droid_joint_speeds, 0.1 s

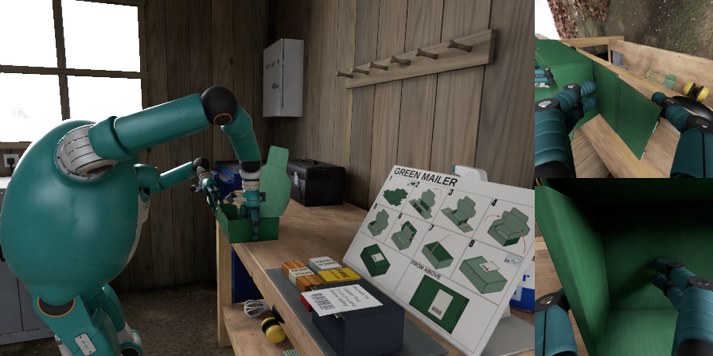R joints 119 45 -117 97 111 -55 -26, 476 -108 20, 2 -1 -100, 1 100 -1, 72, tips 0 -45 146, 12 43 147, -12 44 147. L joints 22 50 0 114 89 -82 -55, 418 215 25, 18 -70 -70, 1 71 -71, 73, tips 0 46 145, 12 -44 147, -12 -44 146. Torso joints 468. Base. Camera 187 -1156 375, 31 94 -16, 95 -31 1

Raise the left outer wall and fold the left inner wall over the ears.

[0.00, 0.00, 0.00, 0.00, 0.00, 0.00, 0.00, 0.39, 0.000, 0.000, 0.000, 0.000, 0.000, 0.000, 0.000, 0.000, 0.000, 0.29, 0.10, 0.03, -0.02, 0.14, -0.13, 0.22, 0.42, 0.000, 0.000, 0.000, 0.000, 0.000, 0.000, 0.000, 0.000, 0.000, 0.000, 0.000, 0.000, 0.00]
